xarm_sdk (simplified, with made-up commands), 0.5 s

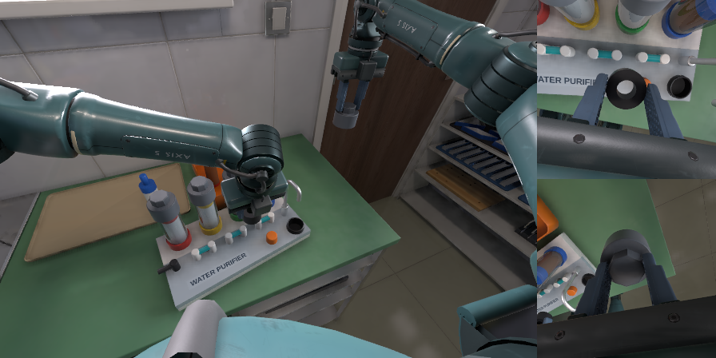R 602 -360 1099, 0 1 -100, -6 -100 -1, 36. L 427 -64 974, 32 4 -95, 16 -99 1, 42. Base. Camera 110 -20 1360, 71 -18 -68, -25 -97 0
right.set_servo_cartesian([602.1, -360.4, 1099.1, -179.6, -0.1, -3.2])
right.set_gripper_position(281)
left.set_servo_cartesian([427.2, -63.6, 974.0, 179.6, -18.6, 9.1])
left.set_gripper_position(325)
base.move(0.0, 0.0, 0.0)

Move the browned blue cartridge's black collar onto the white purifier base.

right.set_servo_cartesian([602.0, -360.4, 1099.3, -179.6, -0.1, -3.2])
right.set_gripper_position(205)
left.set_servo_cartesian([412.7, -57.0, 871.4, 179.8, -18.3, 17.4])
left.set_gripper_position(279)
base.move(-0.1, -0.1, 0.0)
